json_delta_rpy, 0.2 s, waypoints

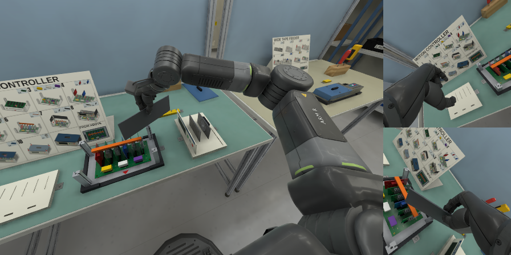R 539 -41 177, 5 4 -100, 86 50 6, 0, tips 15 41 124, 23 54 125, 6 54 125, -10 42 56, -22 42 51. L 440 342 272, 0 0 -100, -100 -2 0, 30, tips 15 -15 124, 15 -78 126, 6 -44 74, -10 -40 66, -22 -38 59. Base. Camera 100 -31 501, 65 -29 -70, -38 -92 2

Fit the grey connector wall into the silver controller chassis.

{"right": {"position": {"x": 7.7, "y": 62.9, "z": 1.3}, "rotation": {"roll": 0.1, "pitch": -0.5, "yaw": -14.0}, "thumb": {"thumb_x": 2.5, "thumb_y": 18.9, "thumb_z": -8.3}, "index": {"index_x": -2.2, "index_y": -10.5, "index_z": -4.4}, "middle": {"middle_x": -0.3, "middle_y": -7.9, "middle_z": -3.6}, "ring": {"ring_x": 0.3, "ring_y": -0.1, "ring_z": 0.3}, "little": {"little_x": 0.4, "little_y": 0.0, "little_z": -0.2}}, "left": {"position": {"x": 0.0, "y": 0.5, "z": 0.5}, "thumb": {"thumb_x": -0.1, "thumb_y": 0.6, "thumb_z": 0.0}, "index": {"index_x": -0.1, "index_y": 0.3, "index_z": 0.0}, "middle": {"middle_x": -0.1, "middle_y": -0.5, "middle_z": -0.6}, "ring": {"ring_x": 0.0, "ring_y": -0.1, "ring_z": -0.1}, "little": {"little_x": 0.6, "little_y": -0.3, "little_z": -0.2}}, "base": {"forward": 0.0, "left": 0.1, "turn_left": 0.0}}
